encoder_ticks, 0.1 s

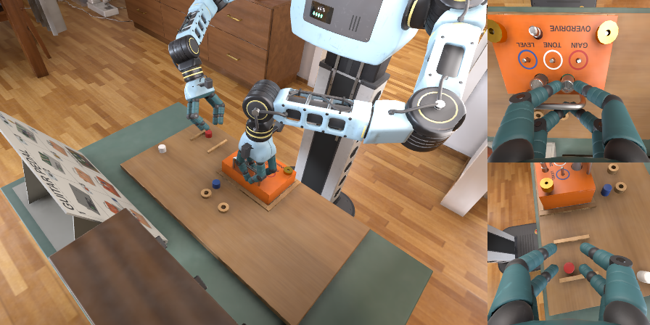R joints -1 63 -24 117 83 -59 35, 375 -198 79, 10 57 -82, 99 -17 0, 32, tips 18 -24 131, 19 24 131, -19 24 131, -19 -24 131. L joints 64 23 -83 92 66 -86 -22, 446 43 91, -1 -1 -100, 0 100 -1, 14, tips 19 13 130, 19 -17 130, -19 -3 131, -19 6 130. Torso joints 706. Base. Camera 875 367 665, -54 -46 -71, -68 73 5
2036,2764,1771,3377,2987,1377,2448,32,18,-24,131,19,24,131,-19,24,131,-19,-24,131,2772,2310,1101,3089,2804,1065,1793,14,19,13,130,19,-17,130,-19,-3,131,-19,6,130,706,0,0,2048

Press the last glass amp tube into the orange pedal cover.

2036,2764,1771,3377,2987,1377,2448,32,18,-24,131,19,24,131,-19,24,131,-19,-24,132,2770,2309,1100,3087,2802,1069,1793,0,19,-5,121,19,14,113,-19,25,110,-19,-21,111,706,0,0,2048
